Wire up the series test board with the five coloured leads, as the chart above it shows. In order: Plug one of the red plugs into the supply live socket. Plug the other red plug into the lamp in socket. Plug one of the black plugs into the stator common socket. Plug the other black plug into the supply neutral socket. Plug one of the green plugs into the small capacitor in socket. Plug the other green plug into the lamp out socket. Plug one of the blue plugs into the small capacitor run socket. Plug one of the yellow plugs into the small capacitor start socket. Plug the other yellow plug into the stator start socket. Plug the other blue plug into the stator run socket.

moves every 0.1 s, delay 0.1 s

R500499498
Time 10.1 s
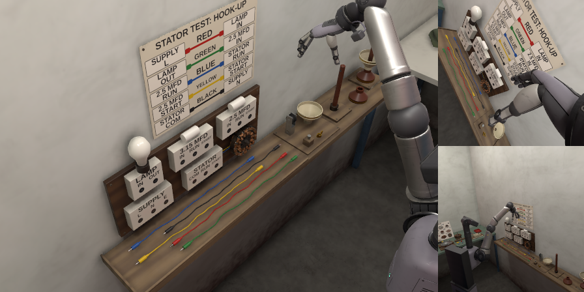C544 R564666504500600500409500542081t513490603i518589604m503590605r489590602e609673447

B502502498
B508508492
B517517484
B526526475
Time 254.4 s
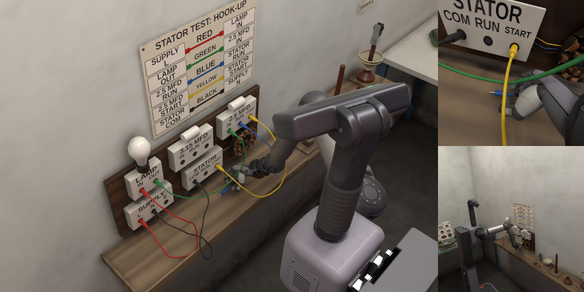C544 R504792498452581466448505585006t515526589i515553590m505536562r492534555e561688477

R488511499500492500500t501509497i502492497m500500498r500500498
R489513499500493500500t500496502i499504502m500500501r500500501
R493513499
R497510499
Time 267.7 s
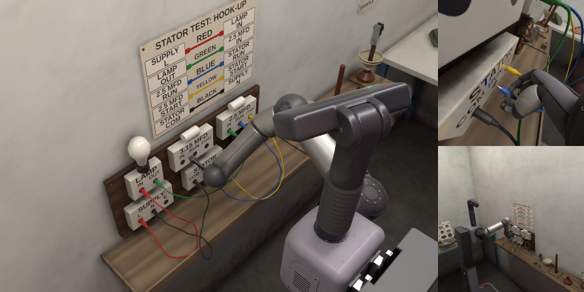C544 R491777493458587526572515567002t515529591i515547591m505538552r491537547e544684469

R498499500t502515492i503486491
Rt503517490i504484489
Rt503518489i504483487
hold
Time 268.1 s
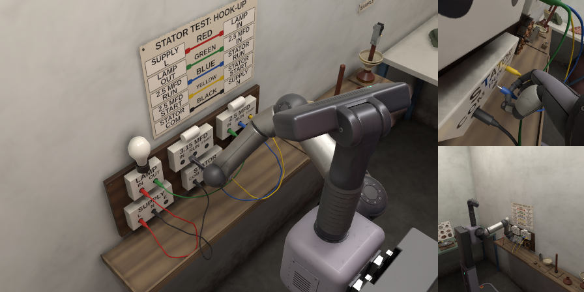C544 R491777493458587526572515567001t514530590i515547591m505538552r491537547e544684469

hold
R499499499
R500499498
R501498497
R502497496t502516491i503484489
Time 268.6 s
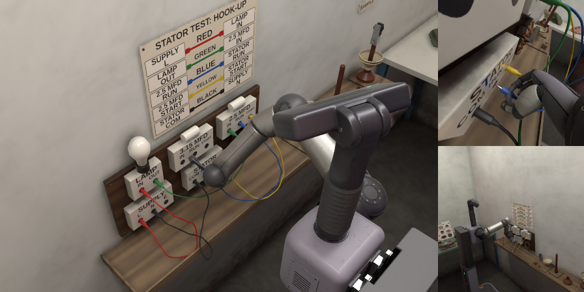C544 R490777492457587526572515567001t515530590i516547591m505538552r491537547e544684469

R502496496t501511494i502488492
R501496497t501508497i502491495r500500499
R500497498
hold
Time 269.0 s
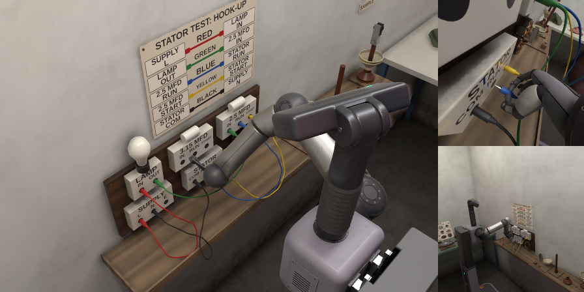C544 R491776492458587526572515567002t514529591i518547591m505538552r491537546e544683469

Rt502509496
hold
hold
hold
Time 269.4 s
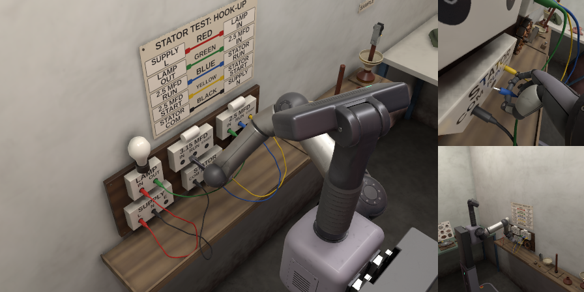C544 R491776492458587526572515567001t514529591i520547591m505538552r491537546e544683469

hold
hold
hold
hold
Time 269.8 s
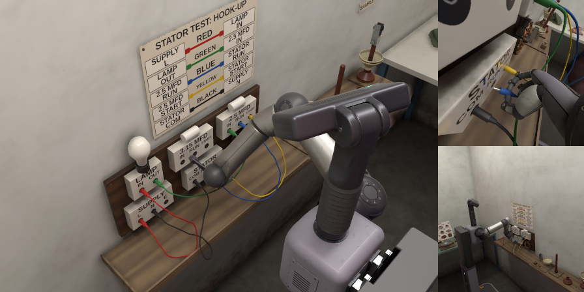C544 R491776492458587526572515567001t514529591i520547591m505538552r491537546e544683469

Rt504509495i498491494r500500501
hold
hold
Rt503508496i497492495
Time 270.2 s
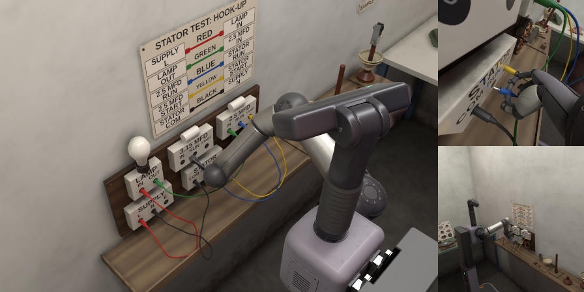C544 R491776492458587526572515567002t515529591i521547591m505538552r491537547e544683469

Ri496493496
Rt503507497
Ri498494496
Rt501507497i501494497
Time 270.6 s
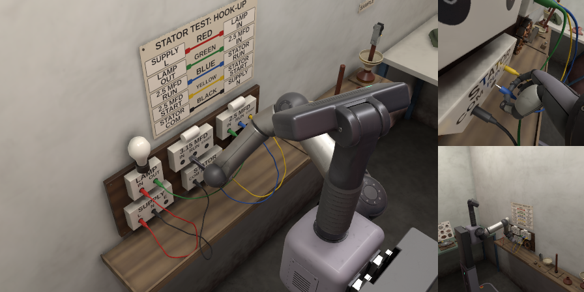C544 R491776492458587526572515567002t517528591i515547591m505538552r491537547e544683469

Ri501495497
Rt500507497
hold
hold
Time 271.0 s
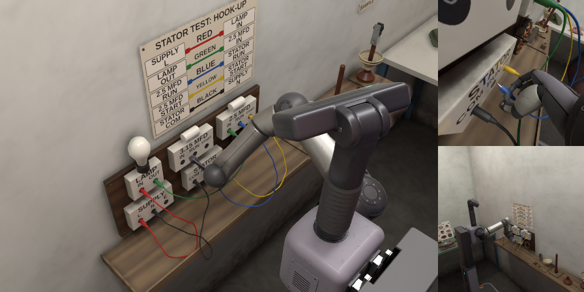C544 R491776492458587526572515567002t517528591i515548591m505538552r491537547e544683469

hold
hold
hold
hold
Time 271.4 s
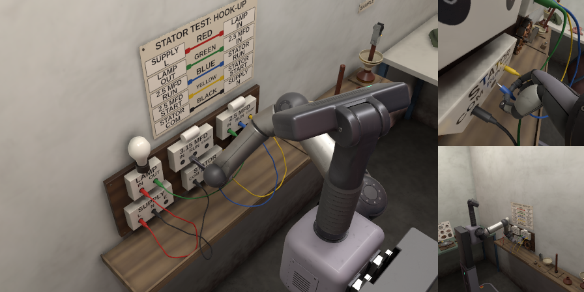C544 R491776492458587526572515567002t517528591i515548591m505538552r491537547e544683469

hold
hold
Rt499506497
hold
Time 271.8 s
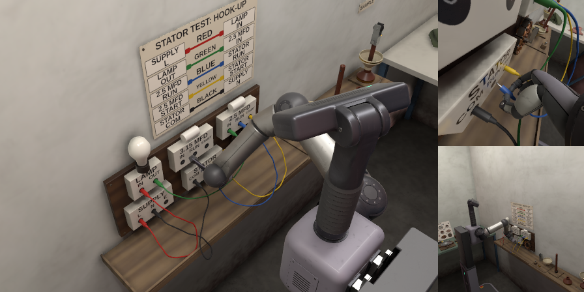C544 R491776492458587526572515567002t517528591i515548591m505538552r491537547e544683469

hold
hold
hold
hold
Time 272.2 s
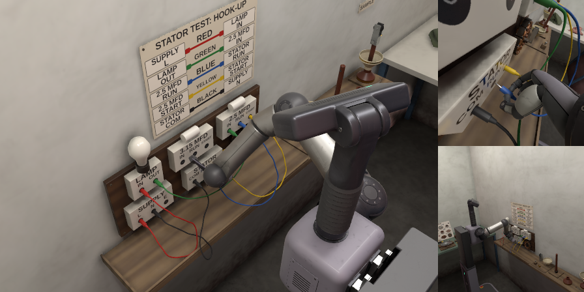C544 R491776492458587526572515567002t516528591i515548591m505538552r491537547e544683469

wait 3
R499499498
hold
R499499497
R499500498
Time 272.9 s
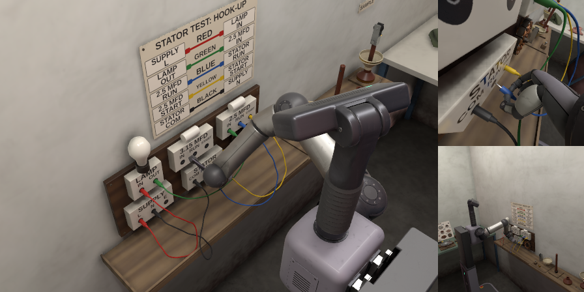C544 R491776491458587526572515567002t516528591i515548591m505538552r491537547e544683469

hold
hold
R500499499
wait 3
R500500499
R499500500
R499501501
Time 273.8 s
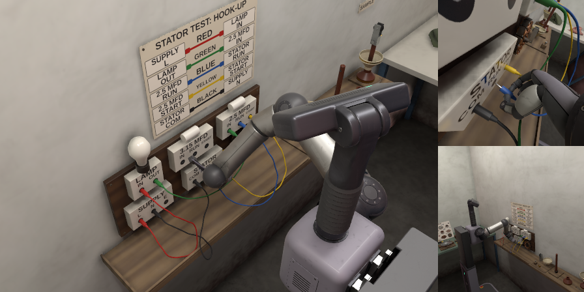C544 R491776491458587526572515567002t516528591i515548591m505538552r491537547e544683469

R498500501
R498499501
Rt499506497i501494497
R499499500
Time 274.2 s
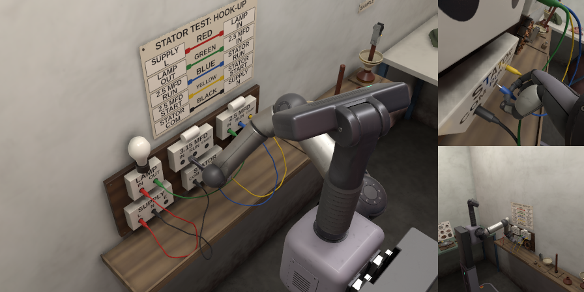C544 R490777492458587526572515567002t516528591i515548591m505538552r491537547e544684469

hold
hold
hold
hold
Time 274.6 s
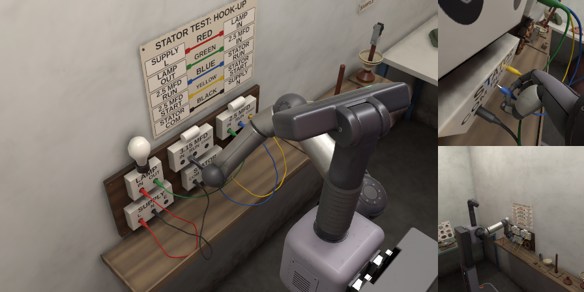C544 R490777492458587526572515567002t515528591i515548591m505538552r491537547e544684469

hold
R500498499
hold
R500497500501500501500
R499496500502501501500
R499495500502501502500
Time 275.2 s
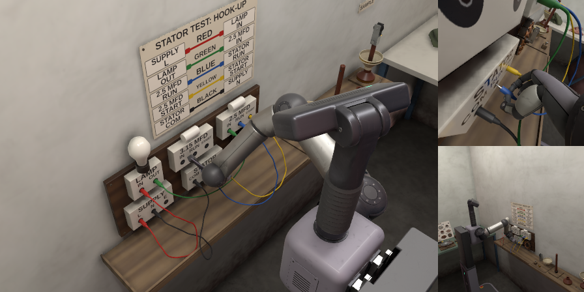C544 R490776492457586526572515567002t515528591i515548591m505538552r491537547e544683469

R499495500502500502500
R499496500
R499497500501500501500t500507497i501493496
Rt501509496i502491495
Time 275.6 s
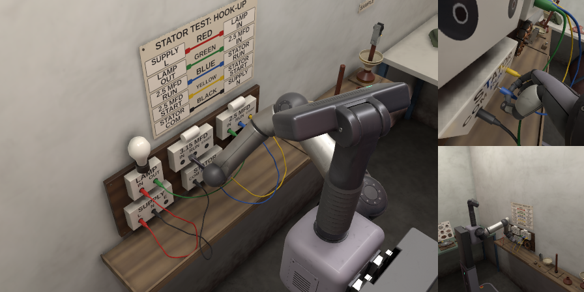C544 R490775493456585528572516567002t514528591i515548591m505538552r491537547e544683469

R499498500t501510495i502490494
Rt501511494i502489493
Rt501512494i502488493
Rt501513494i501487492
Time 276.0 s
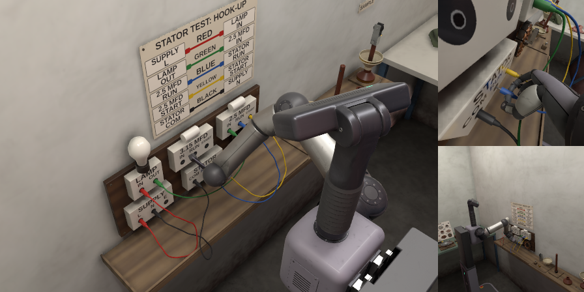C544 R490775493455585528572516567002t514529590i517548592m505538552r491537547e544683469

Ri501487492
Rt502510495i501489493
Rt502511494i501487492
Rt502510495i501488493
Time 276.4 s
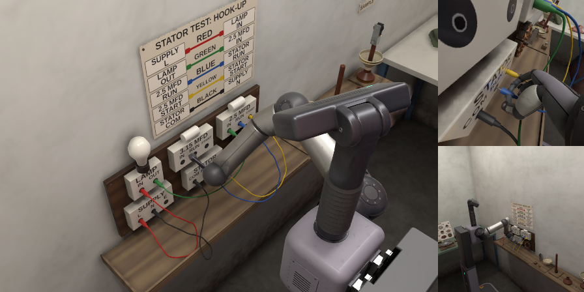C544 R490775493455585528573516567002t513529591i518548592m505538552r491537547e544683469

Rt503511494i499487491
Rt503512494
Rt503511495i502488492
Rt502507497i501491495
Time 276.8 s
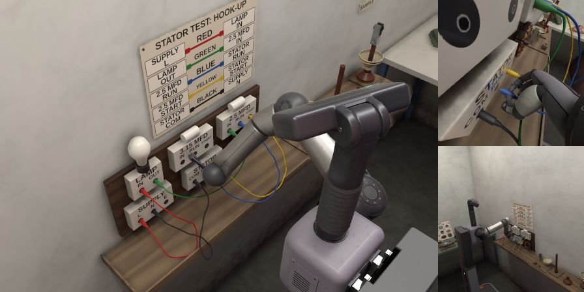C544 R489775493455585528572516567001t513529590i516548592m505538552r491537547e544683469

Rt502505497i501492495
Rt502505498i501493496
hold
hold
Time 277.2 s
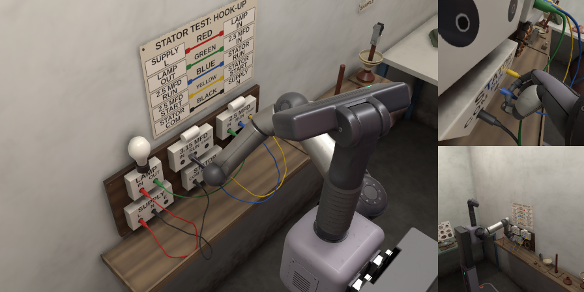C544 R490775493455585528572516567002t514529590i516548592m505538552r491537547e544683469

R499499500t502508497i501491495m500499501
R498498500501500501500t502512494i501488492
R497498501505502504500t503516491i502485488r500499500
R496499501509504507500t504518490i503483487
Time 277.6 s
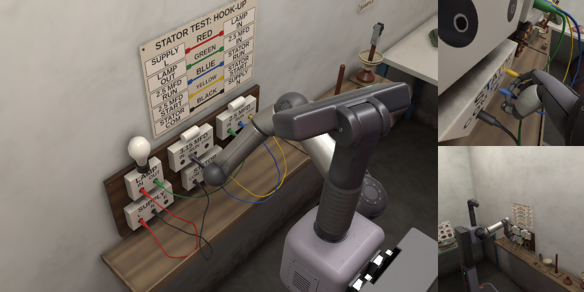C544 R490775493455585528572516567001t514529591i517548592m506538553r491537547e544683469

R496499501513506511500t504519488i503481485
R496500501515507513500t505520488
R496500502512505510500
R496500502508503506500t504521487
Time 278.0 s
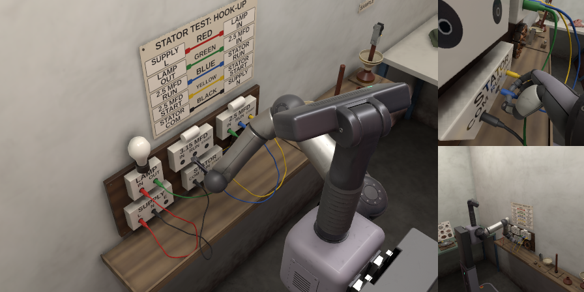C544 R489774494449576541575515565001t513529590i515548592m506537553r491536547e541684468

Rt504521486
R498498501
hold
hold
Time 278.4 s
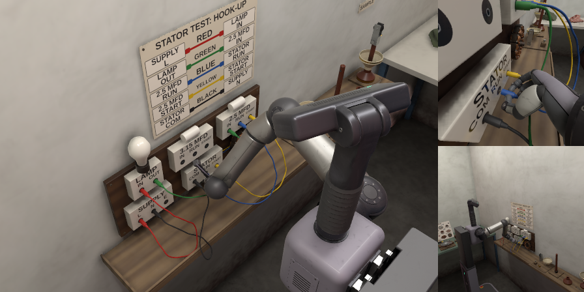C544 R488774494446570547576515564001t513529590i515548592m506537553r491536547e539685467

hold
R498498500
R499498499
R500497499
R501497499
R502497499
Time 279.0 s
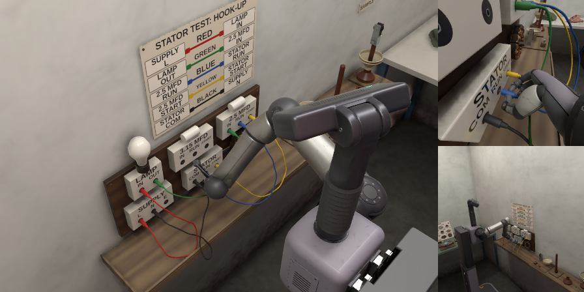C544 R488774494446570547576515564001t513530591i515548592m506537553r491536547e540685467

hold
R501497499t505521486i505480485
hold
hold
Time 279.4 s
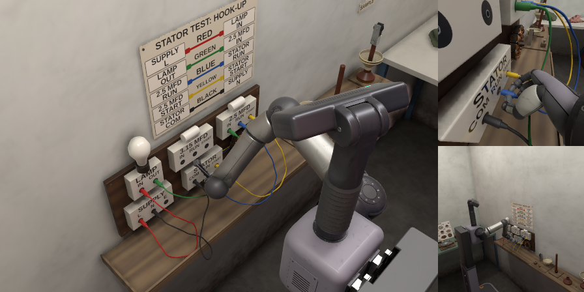C544 R488774494446570547576515564001t513530591i515548592m506537553r491536547e540685467

R500497499
R499497500
R498497501
hold
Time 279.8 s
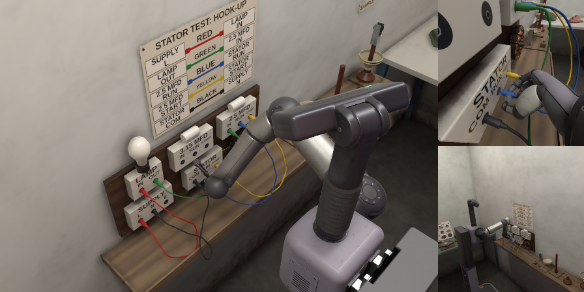C544 R488774494447570547576515564001t513530591i515548592m506537553r491536547e540685467

R498498501
hold
hold
R497498501t507528477i507474475
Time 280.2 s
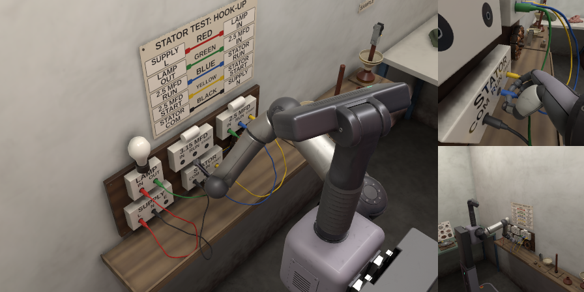C544 R488774494446570547576515564001t513530591i515548592m506537553r491536547e540685467

R496498502t508530475i508473473
R494498504t508530474
R492498505i508472472
R491498506
R492499506
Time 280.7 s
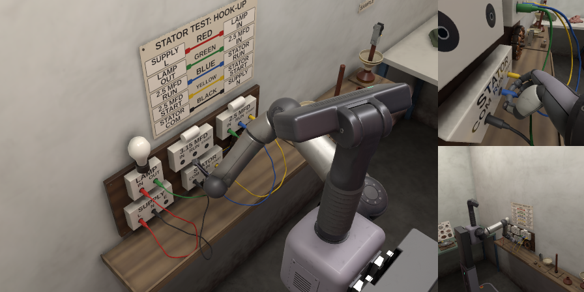C544 R487774495447570547576515564000t512531590i515550593m506537553r491536547e539685467

R493499506t508528475
hold
hold
R499499500t508528476i508471473
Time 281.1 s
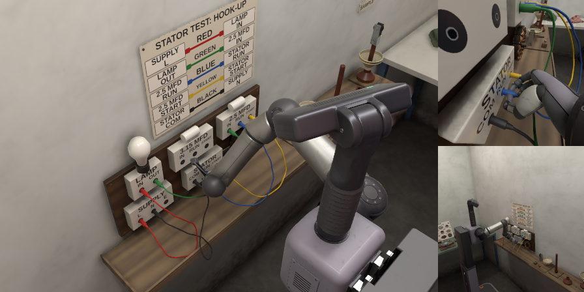C544 R487774495447570547576515564000t512532590i515550593m506537553r491536547e539686467

R501499498t506521484i506476481m500500502r500500502
R502499498t504505495i502492493m500499506r500498505
Rt503492501i500505498m500499507r500499506
R501499498t502489501i499508498m500499504r500500506
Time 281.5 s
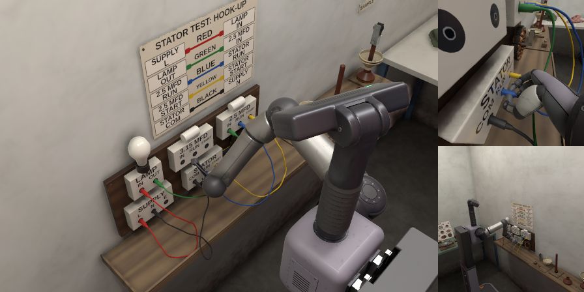C544 R487774495446570548576515564001t513530590i515550591m506536558r491534550e539685467

Rt501489502i499509500m500500503r500500507
Rt500494500i499505501m500500503r500499506
Rt500499499i500501500r500499505
Ri500499500
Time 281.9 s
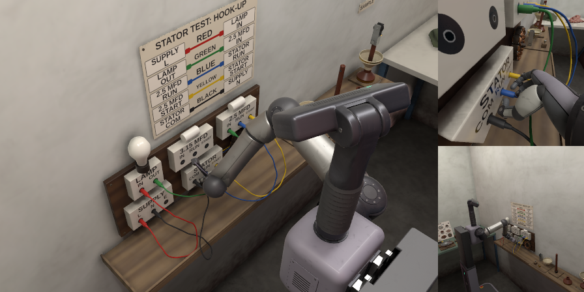C544 R487773495446570548576515564014t514521591i514558591m506536561r491534556e539685467

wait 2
Rm499501501r500501501
hold
Rr501501500
hold
R501499499
R501497499r500501500
R506492495r499500500
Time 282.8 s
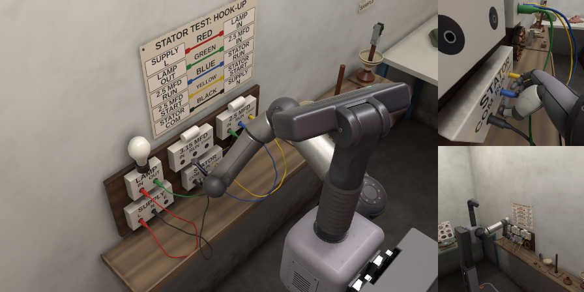C544 R487773495446570547576515564013t514522590i514557591m505537562r492534556e539685467

R513485489
R523479480r499500499
R532476470r500500499
R538475461
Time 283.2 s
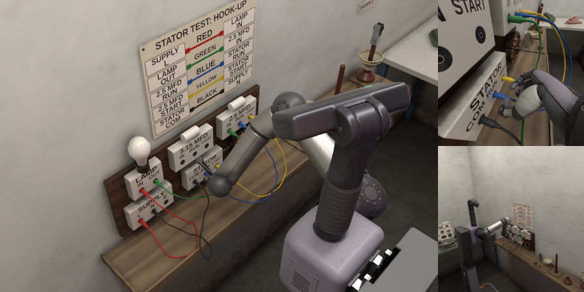C544 R494767490446570547576515564013t514522590i514557591m505537563r491534556e544678467

R542475454
R542476452
R540478453
R534482460500501500500
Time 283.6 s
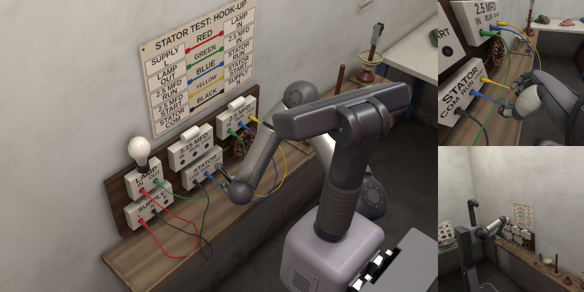C544 R506760476446570547575515564013t514522590i514557591m505537563r492534556e548672466

R525487471
R515492482
R507496491
hold
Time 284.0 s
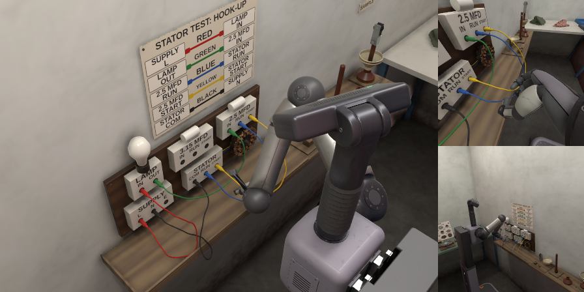C544 R514756467446569548576515563013t514522590i514557591m505537563r492534556e550667464

hold
hold
hold
hold
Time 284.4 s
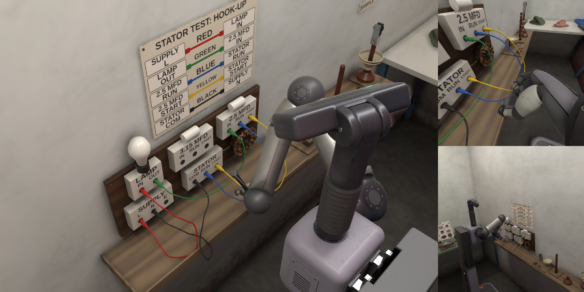C544 R515756467446570548576515563013t514522590i514557591m505537563r492534556e550667464

hold
hold
hold
hold
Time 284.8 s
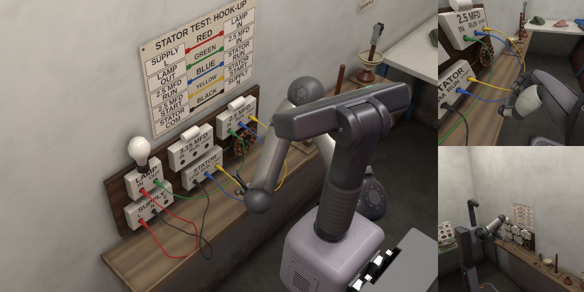C544 R515756467446570548576515563013t514522590i514557591m505537563r492534556e550667464

done
